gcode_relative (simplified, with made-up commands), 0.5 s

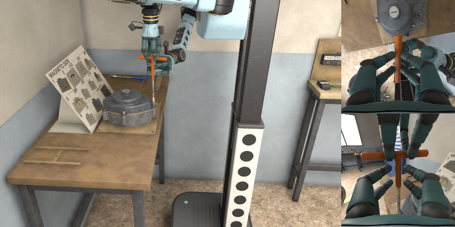R 296 -10 1098, 40 92 3, 92 -40 -1, 23, tips 19 -20 131, 19 20 131, -19 20 131, -19 -20 131. L 300 -7 1151, -1 0 -100, -20 -98 1, 8, tips 19 12 130, 19 -12 130, -19 -12 130, -19 12 131. Base. Camera 155 1162 1520, 5 -88 -47, -100 -6 0

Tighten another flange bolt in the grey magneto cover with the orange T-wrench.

T1 G91 G1 X7.7 Y20.3 Z-3.8 A0.0 B0.0 C0.0 S13.5
T1 M100 (thumb) 0.0 3.6 0.0
T1 M100 (index) 0.0 -5.1 -0.1
T1 M100 (middle) 0.0 -5.1 0.0
T1 M100 (ring) 0.0 7.7 0.4
T2 G91 G1 X-0.9 Y3.9 Z0.0 A-0.5 B0.0 C-48.6 S0.0
